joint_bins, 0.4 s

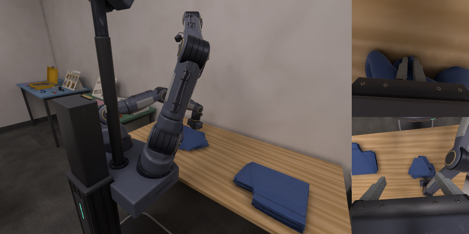R joints -32 15 11 64 -19 115 36, 363 -103 1341, 0 0 -100, 0 100 0, 110. L joints -20 86 -14 36 -10 66 22, 645 22 815, 0 8 -100, 0 -100 -8, 11. Torso joints 562. Base. Camera -385 -612 1458, 73 57 -38, 62 -78 2

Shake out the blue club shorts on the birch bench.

128 128 128 128 128 128 128 255 129 128 128 126 128 131 127 14 128 128 128 128
